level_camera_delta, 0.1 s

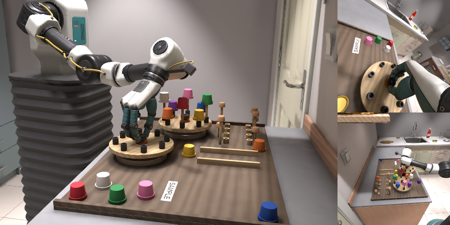R -69 281 821, 0 100 0, -71 0 -70, 18, tips 14 31 124, 25 65 125, 7 64 125, -10 43 56, -22 41 51. Base. Camera 350, 0 26 96, 100 0 0

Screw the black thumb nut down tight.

R500500500500509500485t510534484i496479492m498484492r500500500l501500501 B500500500
